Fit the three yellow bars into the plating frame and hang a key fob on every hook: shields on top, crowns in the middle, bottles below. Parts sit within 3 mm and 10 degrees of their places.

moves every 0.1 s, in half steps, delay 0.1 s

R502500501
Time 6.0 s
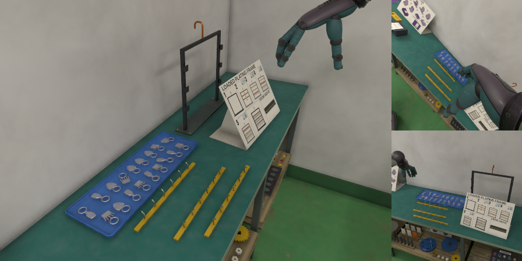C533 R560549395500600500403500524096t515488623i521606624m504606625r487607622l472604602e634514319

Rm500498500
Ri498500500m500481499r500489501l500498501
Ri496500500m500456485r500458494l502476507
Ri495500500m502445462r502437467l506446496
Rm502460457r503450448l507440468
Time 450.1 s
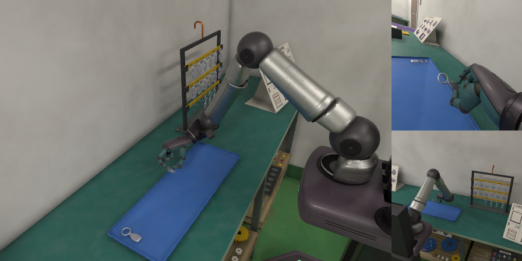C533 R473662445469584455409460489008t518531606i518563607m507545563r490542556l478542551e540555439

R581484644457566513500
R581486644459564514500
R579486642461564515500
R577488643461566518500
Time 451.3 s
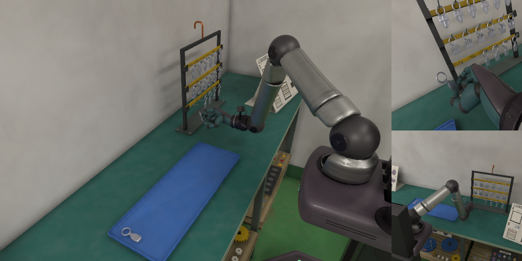C533 R506656516407534491480470593007t518531606i518562607m507545563r490542556l478542551e571565471

R533498604470576530500
R525498595472574529500
R513500578475566526500
R503500565479558524500
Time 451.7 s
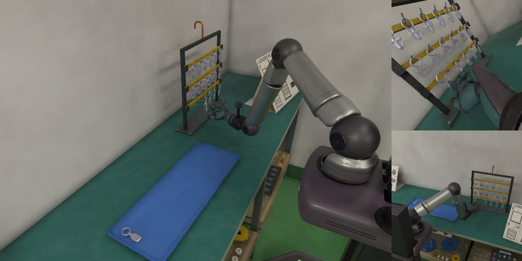C533 R511655535406520526524487596007t517531606i518562608m507545563r490543556l478542551e575569475

R493500548484544518500
R487500533489530511500
R488498516
hold
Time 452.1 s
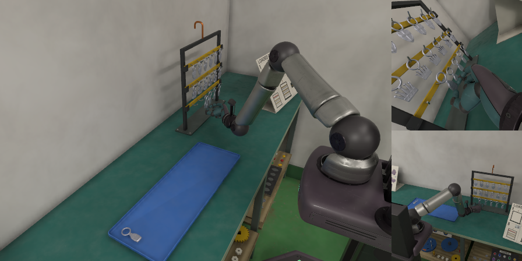C533 R511655544413514547547499588007t517531606i518562608m507545563r490543556l478542551e573571475

R497496500
hold
hold
hold
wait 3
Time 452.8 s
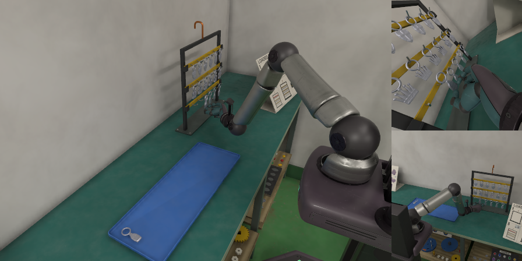C533 R510655545413514548548500587007t517531606i518562608m507545563r490543556l478542551e572571475

R500498497
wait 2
R502500497499500494500
R504500495497500488500
R504502495493500482500
R501502496492500481500
R496502499494500485500
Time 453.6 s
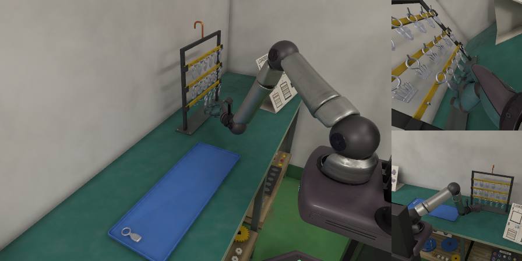C533 R510655544414519548548499587007t517531606i518562608m507545563r490543556l478542551e572570474

R488500506
R480506510
R477512513
R477518510
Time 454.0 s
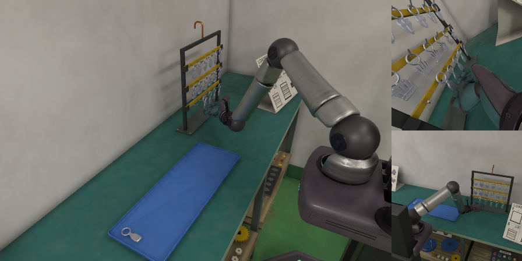C533 R509656545416526547548498588007t517531606i518562608m507545563r490543556l478542551e570568473

R480520510t502508496i501490495
R486522505
R493522502
hold
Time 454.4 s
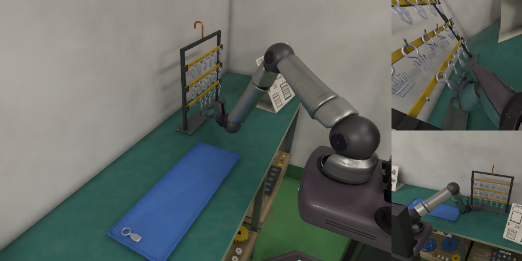C533 R505660547416526547548498588007t517531607i518561608m507545563r490543556l478542551e568572473

R501508498
hold
hold
hold
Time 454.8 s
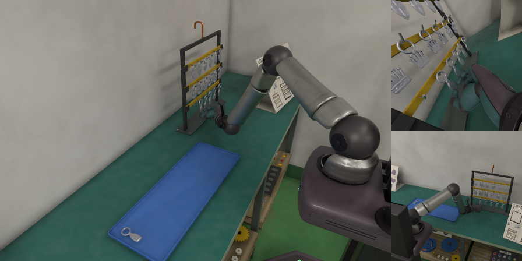C533 R505662547416526547548498588007t518531607i518561608m507545563r490543556l478542551e568574474

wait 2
Rt500505498i501495498
Rt500500499i500499500
Rt500498500i500502500
Rt500495501i500505500
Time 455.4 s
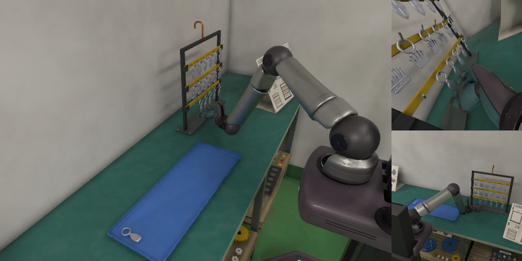C533 R505662547416526547548498588007t518531607i518561608m507545563r490543556l478542551e568574474

Rt500496501m500500501
Rt499498500i499503500m500499505r500500503l500499501
Rm500500506r500497506l501498505
Rm500500506r500499504l500499504
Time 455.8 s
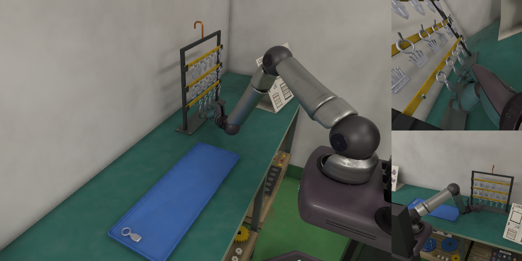C533 R505662547416526547548498588013t518527607i518566608m507544565r490543557l478541551e568574474

Rm499500506r500497504l500499503
Rr500498503l501498503
Rm500499503r500499503l501499503
Rr500500502
